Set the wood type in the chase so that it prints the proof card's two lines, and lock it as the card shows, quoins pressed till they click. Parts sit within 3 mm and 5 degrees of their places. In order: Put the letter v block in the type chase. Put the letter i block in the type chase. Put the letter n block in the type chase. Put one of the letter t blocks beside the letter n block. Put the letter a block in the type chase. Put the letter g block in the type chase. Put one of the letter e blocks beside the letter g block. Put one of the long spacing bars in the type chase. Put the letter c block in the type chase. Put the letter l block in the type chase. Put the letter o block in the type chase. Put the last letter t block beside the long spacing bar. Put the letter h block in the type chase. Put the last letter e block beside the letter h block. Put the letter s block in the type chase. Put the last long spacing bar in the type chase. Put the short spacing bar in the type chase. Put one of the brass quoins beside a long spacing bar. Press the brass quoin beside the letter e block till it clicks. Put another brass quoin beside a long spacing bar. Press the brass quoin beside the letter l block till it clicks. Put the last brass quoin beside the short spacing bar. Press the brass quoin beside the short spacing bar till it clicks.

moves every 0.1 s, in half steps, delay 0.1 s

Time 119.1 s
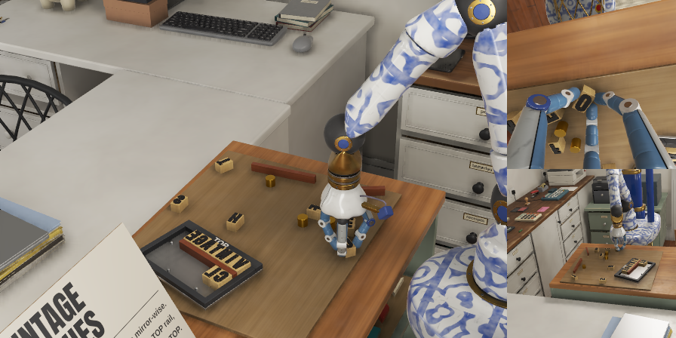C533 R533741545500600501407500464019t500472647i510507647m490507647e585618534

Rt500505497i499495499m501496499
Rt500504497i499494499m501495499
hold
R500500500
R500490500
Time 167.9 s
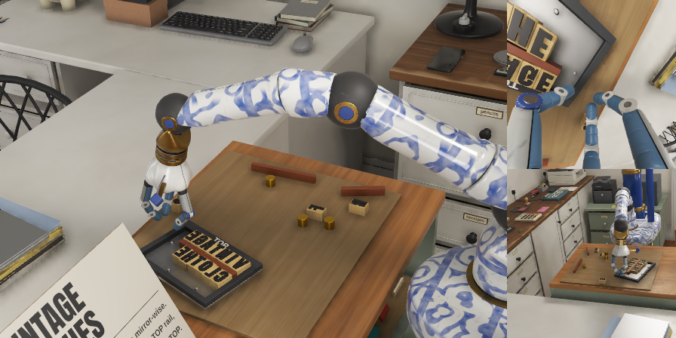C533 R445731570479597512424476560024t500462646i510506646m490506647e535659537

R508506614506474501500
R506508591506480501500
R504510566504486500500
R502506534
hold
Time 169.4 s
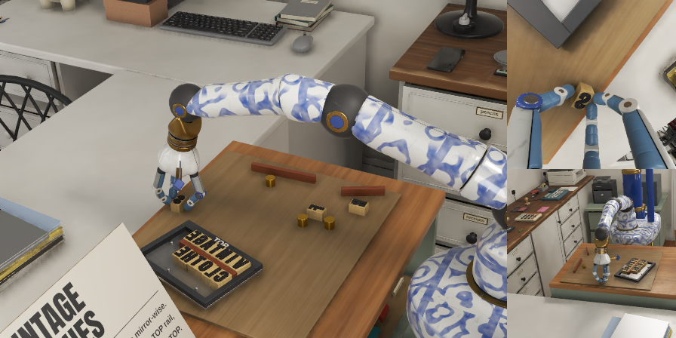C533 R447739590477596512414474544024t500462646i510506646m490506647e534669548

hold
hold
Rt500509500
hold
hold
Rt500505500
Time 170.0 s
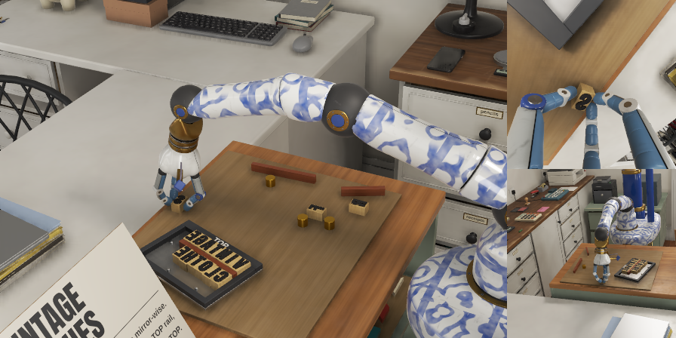C533 R447740590477596512414474545020t500469647i510506646m490506647e534669548

Rt500506500i501499501m499499499
Rt500508499i501498501
Rt500508498i502497501m499497498
Rt500507497i501495500m500496499
Rt500506496i500494498m500495499
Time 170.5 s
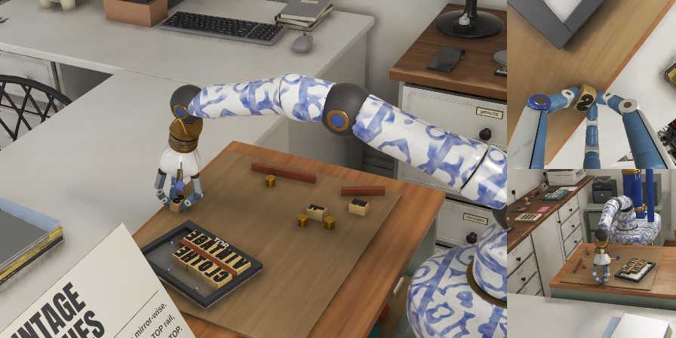C533 R447739590477596512414474545020t500472647i511507648m490507646e534669548

Rt500505496i499493497m500494500
hold
hold
R500490500
R500478500
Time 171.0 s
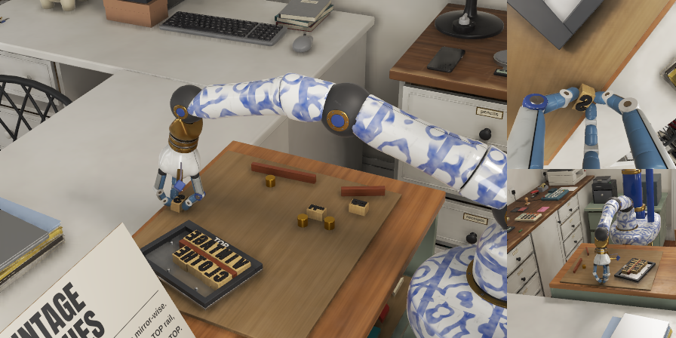C533 R447739590477596512414474545019t500471646i511505646m489505647e535669548

R501466498
R500460496
R499466475500506500500
R495476449500512500500
R493488417501518498500
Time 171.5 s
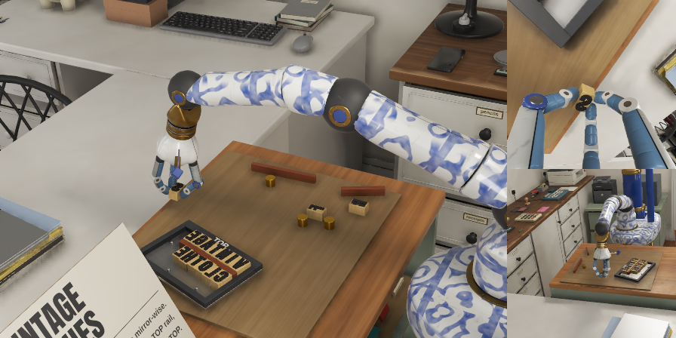C533 R446729584477596513417473548019t500471646i511505646m489505647e535663544

R491498394501524498500
R489500384500526500500
R490502387500526500500
R493506408500522500500
R495510436500516500500
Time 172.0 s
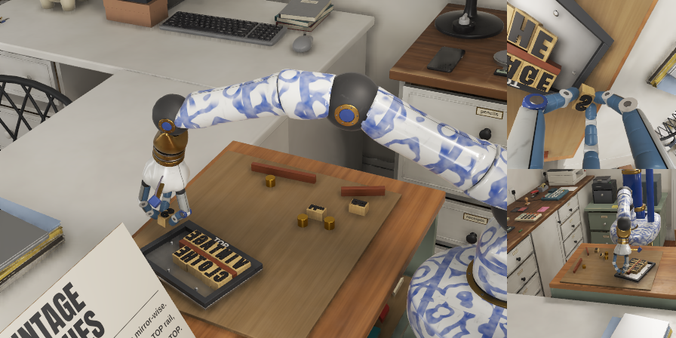C533 R444729557480596518429473565019t500471646i511505646m489505647e534655526

R498508468
R499504488
hold
R502502501
hold
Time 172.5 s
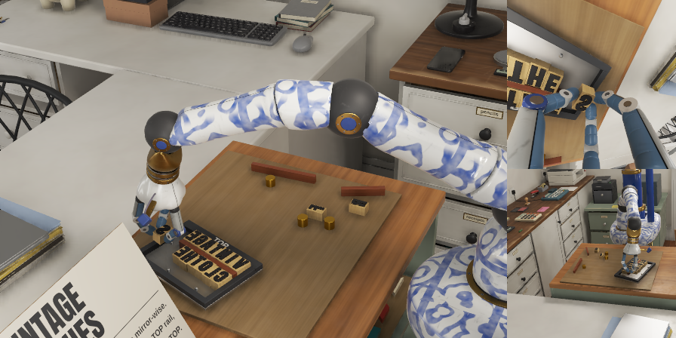C533 R444730551481596519432473568019t500471646i511505646m489505647e533655523

R500504500497500496500
R499516502492502485500
R501530503487502476500
R504536502489500481500
R505534503
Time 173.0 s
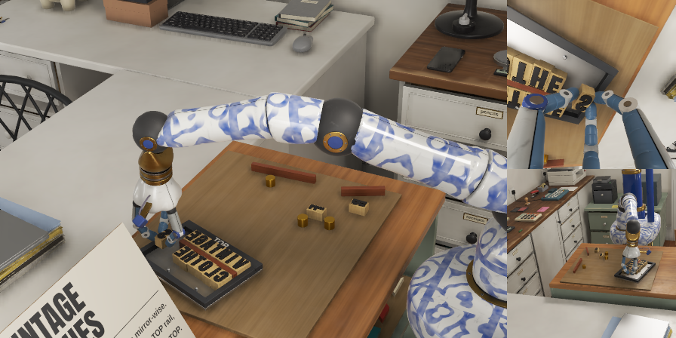C533 R444735551494599512430487570019t500471646i511505646m489505647e528668527

R504524500
R503514499
hold
hold
hold
Rt500494501i499502500m501501500
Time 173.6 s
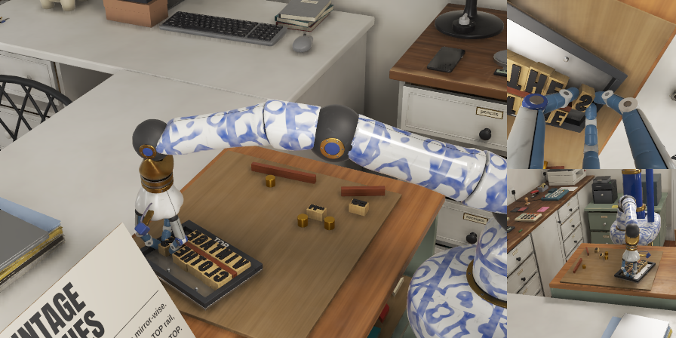C533 R445738551494599512430488570019t500471646i511505646m489505647e528669527

Rt500490502m501502500
Rt500488502i498503501m501503500
Rt500488502i499501501m500501500
Rt500489501
Rt500491501i501502500m499500500
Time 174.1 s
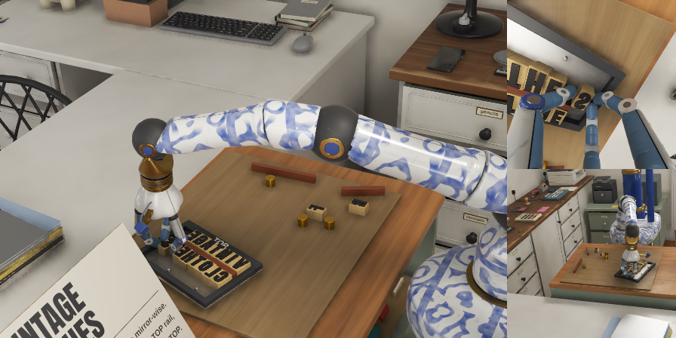C533 R445738551494599512430487570022t500465647i509505647m491506646e527669528

Rt500493500i502502500m498499500
Rt500495500i503503500
Rt500497500
Rt500498501i504503501m500501500
Rt500499502i504503502m501501500
Rt500500502i503502503
R501502498i501500503
R500490500i499499502
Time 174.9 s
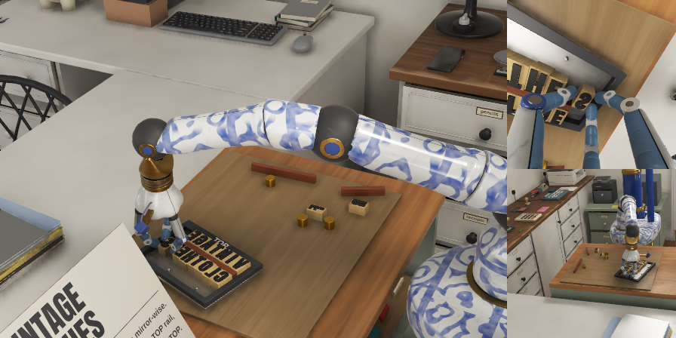C533 R445738551494599512430488570023t500467647i512507647m490506646e528669527

R499476502t500498500i497499500
R499472502
R496478505501502503500i499499498
R488486516501500512500t500500499
R478494527501498521500
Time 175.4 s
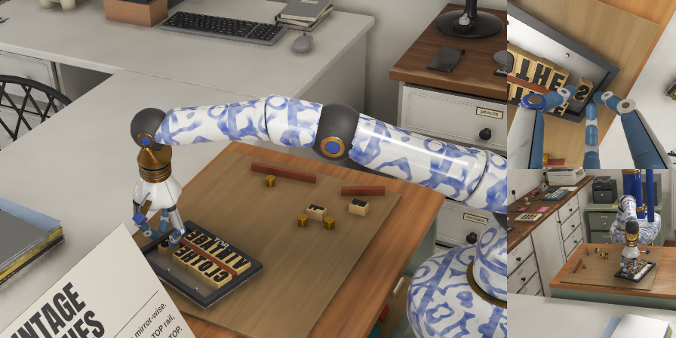C533 R444732552492599512430486570022t500465647i510505647m490506646e529666528

R474500532502500523500
R475506530502500519500
R485516517501498512500
R497524505
R507516494
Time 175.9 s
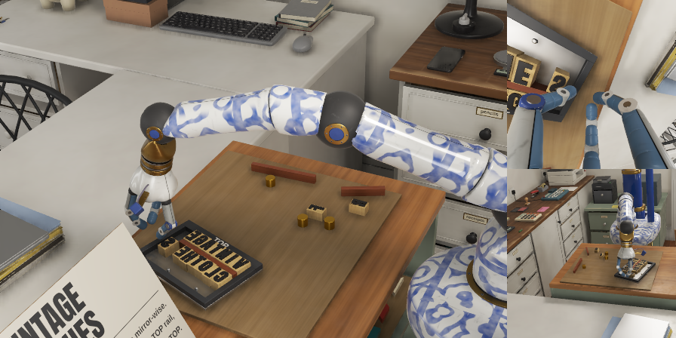C533 R438733558477597513433475570023t500466647i510505647m490506646e530664531

R515508487
R518504486
R515502487
R514502489
R512502488
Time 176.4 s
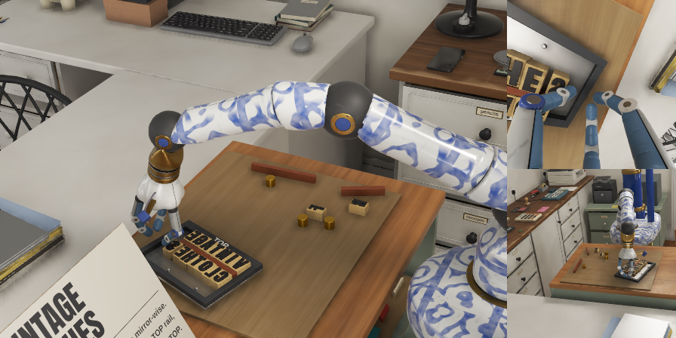C533 R441735555477596513433474570023t500466647i510505647m490506646e533657528

R508500493
hold
R498500504
R495498506t500498501
R496498505
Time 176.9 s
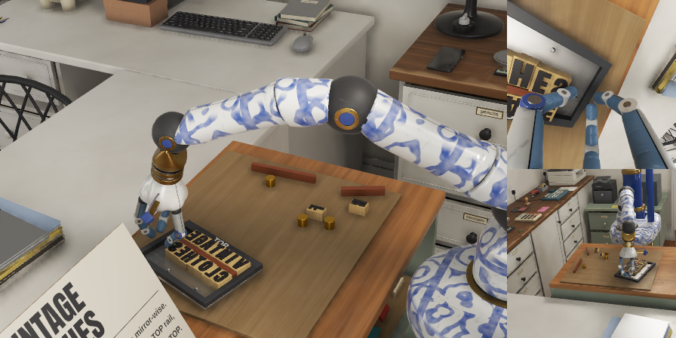C533 R442734555477596513433475570022t500466646i510505647m490506646e533656528

hold
hold
hold
R499488502t500501500
R502478505500502500500
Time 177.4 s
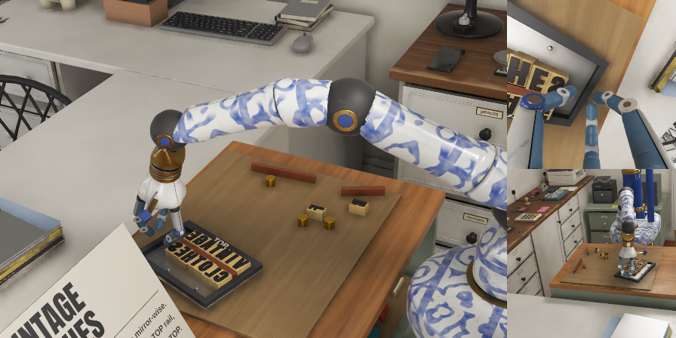C533 R442733555477596513433475570023t500466647i510505647m490506646e533656528

R520484518496510498500
R544496534493520497500
R571502551491532496500
R594504564488540492500
R602502570489544490500
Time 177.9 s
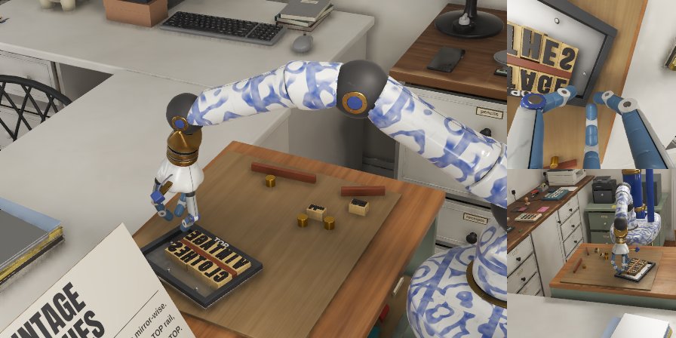C533 R457731566483598511450482585022t500466647i510505647m490506646e540648533

R601502572489544490500
R602502570490544489500
R603502573492546489500
R601502572494546488500
R601502572494546488500
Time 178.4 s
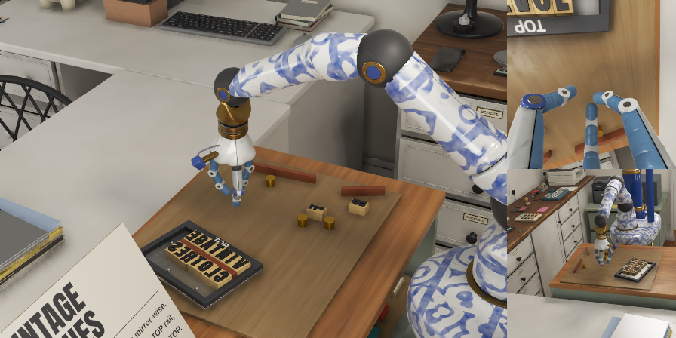C533 R485731586496600507489492599022t500466647i510505647m490506646e550640540

R602502570494546488500
R601500572497544488500
R601502572498544486500
R596504568500544487500
R580508556501536489500
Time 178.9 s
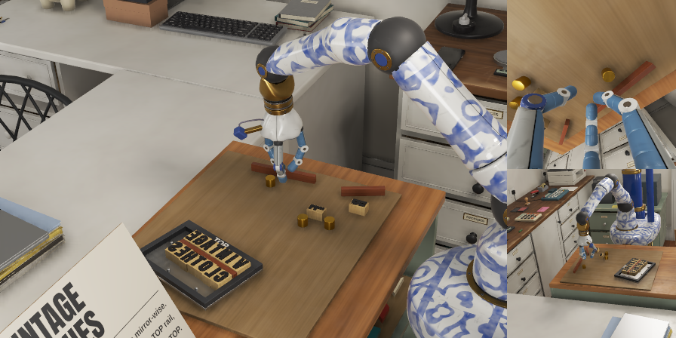C533 R513731606508600503532494595022t500466647i510505647m490506646e555639547

R557514538500524491500
R528512520500512496500
R507504508501504498500
hold
hold
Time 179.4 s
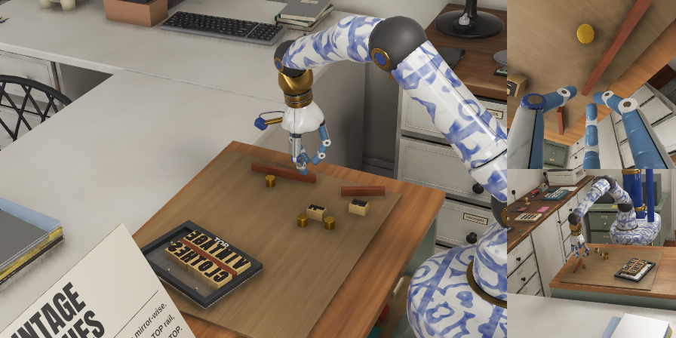C533 R520733612512599502542493590022t500466647i510505647m490506646e556640550

R497516507
R495528515
R497532512
R499530502
R496522494
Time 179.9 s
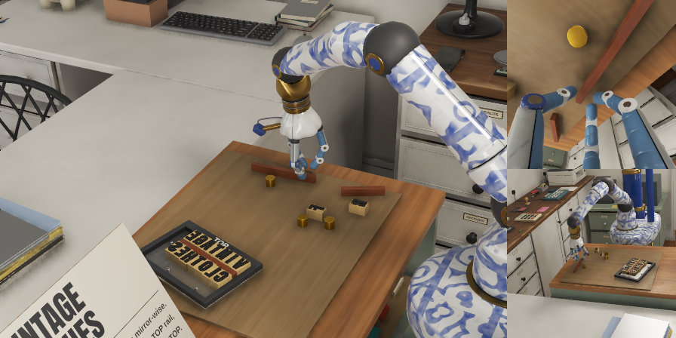C533 R520739614513599502542493590022t500466647i510505647m490506646e553644552

R494514488
hold
hold
R500502500
hold
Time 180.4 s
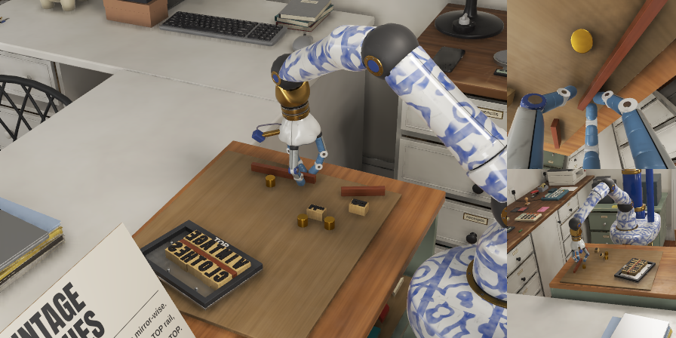C533 R519740612513599502542493590022t500466647i510505647m490506646e553644552

Rt500511500
Rt500513501
Rt500513500
Rt500510499
Rt500506499
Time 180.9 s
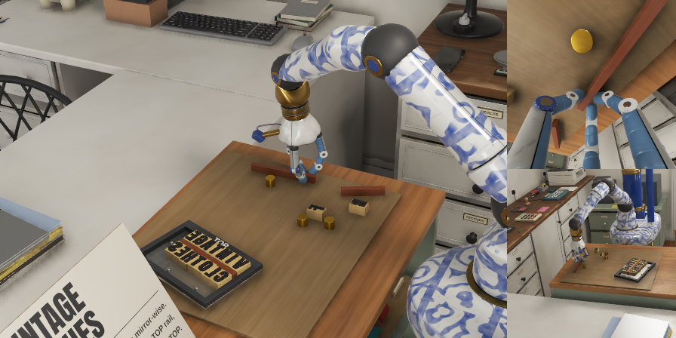C533 R519740612513599502542493590013t500481647i510506647m490506646e553644552

Rt500507499
Rt500508497m500498500
Rt500510496m500497500
Rt500510496i499497499m500495500
Rt500509495i499495498m500494499
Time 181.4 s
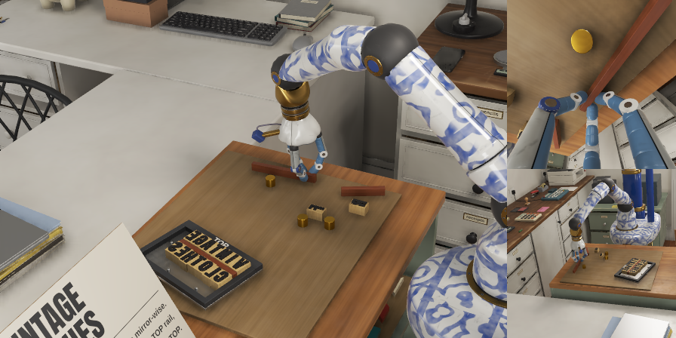C533 R519740612513599502542493590011t500485647i510508647m489508647e553644552

Ri499493498m501492498
hold
hold
R500496500
R500488500
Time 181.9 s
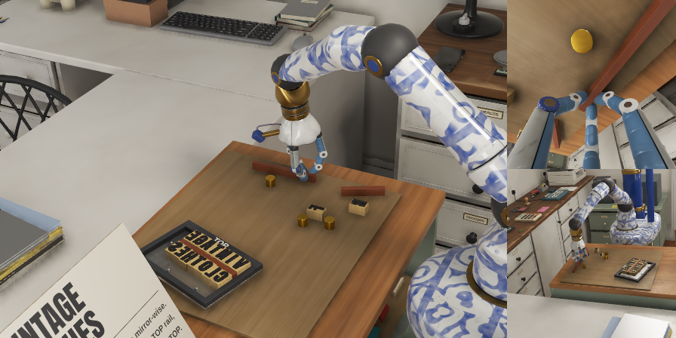C533 R519740612513599502542493590011t500484647i510507647m490506647e553644552

R500478500
R500470500
R500464500
R497462496500496500500
R482470482497480501500
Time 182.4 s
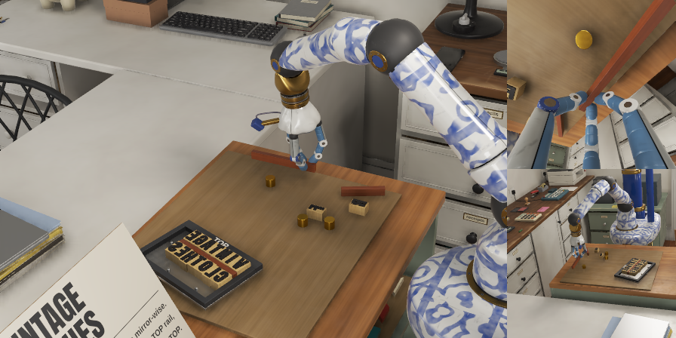C533 R519731612512599502541493591011t500484647i510507647m490506647e555640550

R463482467495462502500
R438492449494438504500
R420498431492418507500
R414502424492412507500
R416502425493412506500
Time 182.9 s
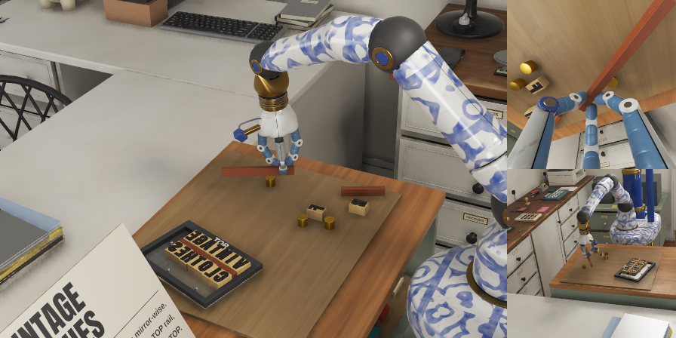C533 R501728597507600503480499598011t500484647i510507647m489506647e554639545

R412504423495410506500
R413504426495410506500
R414502424497410507500
R414502424498410508500
R414502424501410507500
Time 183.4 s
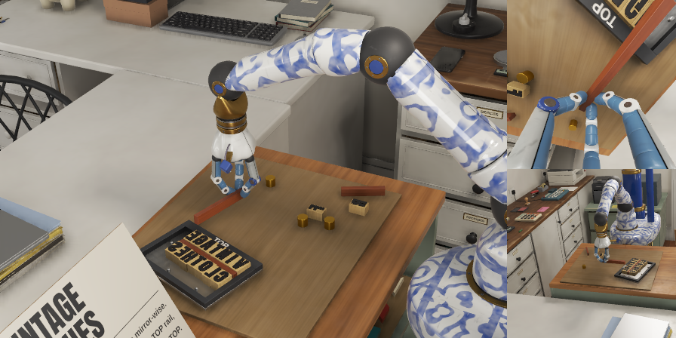C533 R477728575499600502412498548011t500484647i510507647m489506647e548643542

R413502426501410507500
R413502426504410506500
R414502424506410507500
R414504424506410507500
R417504428506414505500
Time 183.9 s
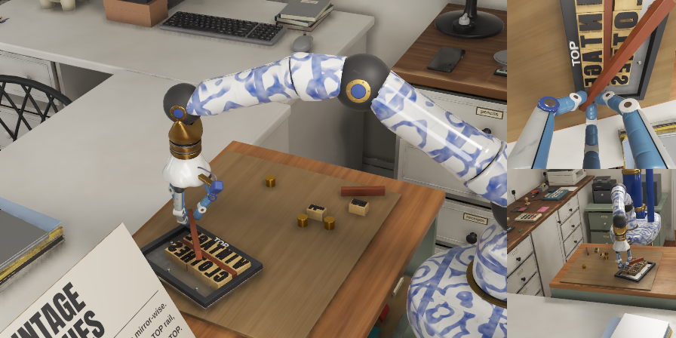C533 R453728554492600503407493463011t500484647i510507647m489506647e537654537

R433508442506430505500
R453512458506450505500
R476508480503474504500
R492504494
hold
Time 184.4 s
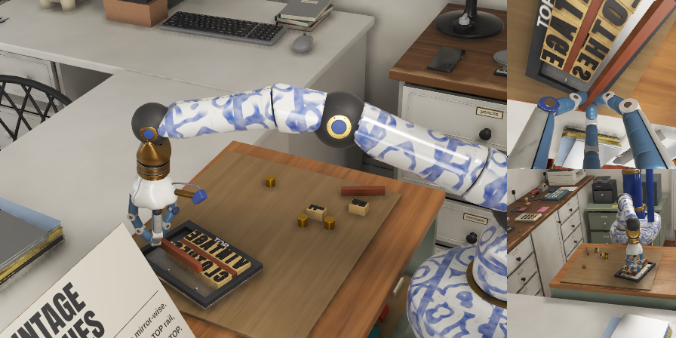C533 R442729544488599503429493429011t500484647i510507647m489506647e530665532

hold
R500516500502498501500
R498528499504494502500
R499530497
R501526498502498501500
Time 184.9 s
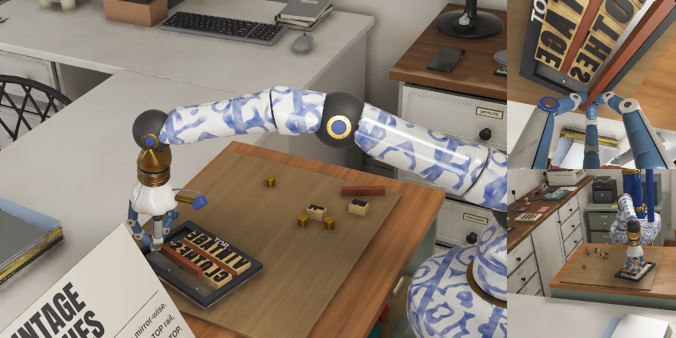C533 R442734543487599504431494428011t500484647i510507647m489506647e530665532

R502524501
R502522501
R504516502
R503510504
hold
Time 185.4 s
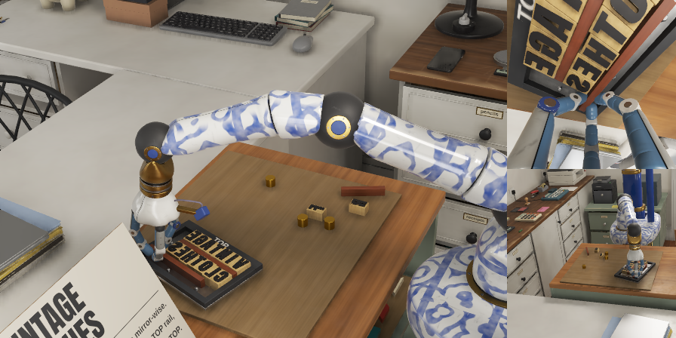C533 R442738544487599504432494427011t500484647i510507647m490506647e530665533

hold
hold
Rt500489499i500498500m501499499
Rt500491497i501497500
Rt500491497i501497500m501500499
R502502501t500490499i500499500
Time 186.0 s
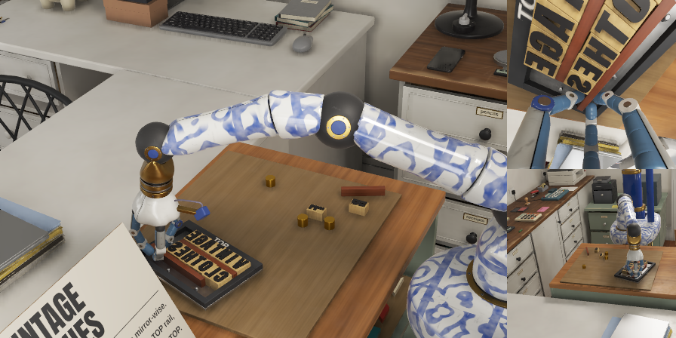C533 R442738544487599504432494427015t500476644i511505647m490505646e530665533

Rt500495502i500501500m500501500
Ri499502500
Rt500502502i499503500m499500501
Ri500501500
hold
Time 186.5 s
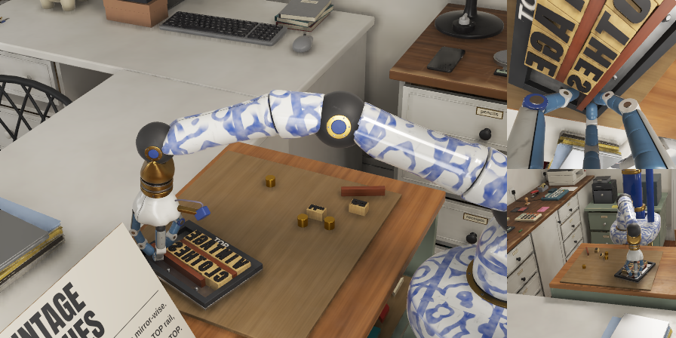C533 R442738544487599504432494427019t500471646i510506647m490506647e530665533

hold
Ri500499500
hold
R500500500501500503500
R499492502503500512500
R497484505505500522500
R479488517503500517500
R458496524501500507500
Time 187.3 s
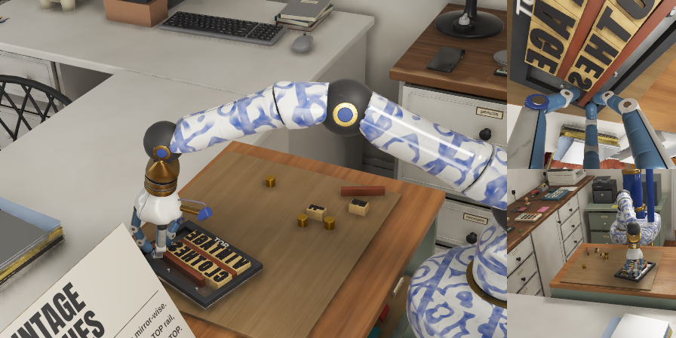C533 R441736545477597507432489427019t500471646i510506647m490506647e533659534

R460504510
R479502488
R500502478
R513502477
R523500475
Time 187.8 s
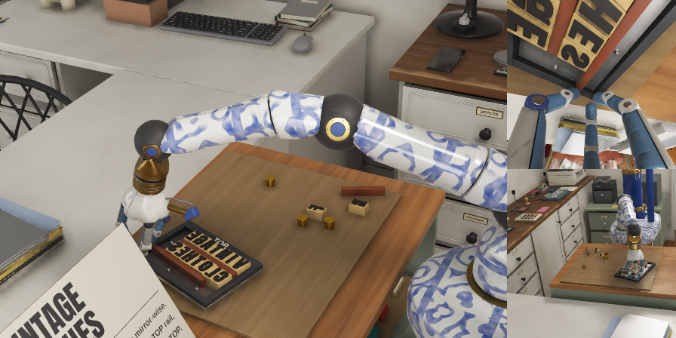C533 R435736544475597507432488427019t500471646i510506647m490506647e531663532

R525500474
R520502481
R513502486
hold
hold
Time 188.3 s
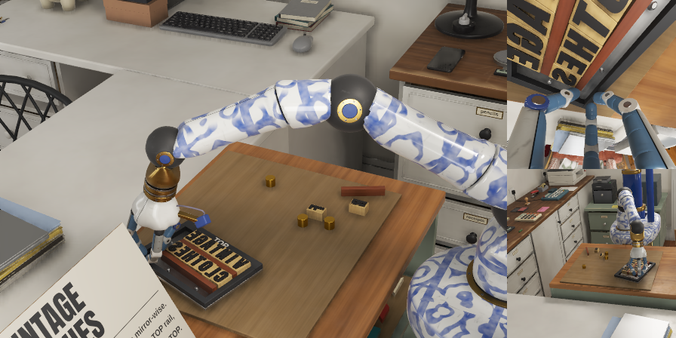C533 R440736539475597507432488427019t500471646i510506647m490506647e534656531

R499500502t500501500
R496498505t500502500
Rt500501500
hold
Rt500499500
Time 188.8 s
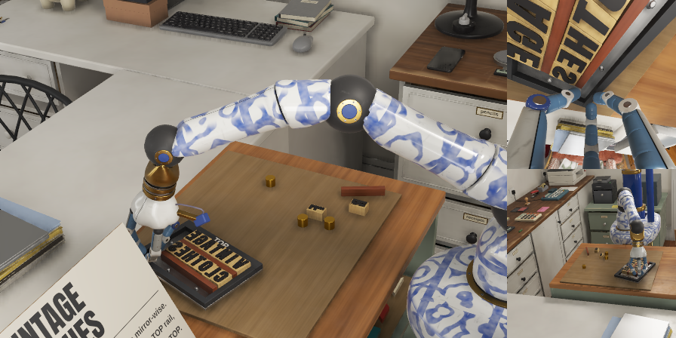C533 R439735540475597507433488427018t500473646i510506647m490506647e534657531

hold
R498502499
R493502492
R488504483
R495504473
R510504465
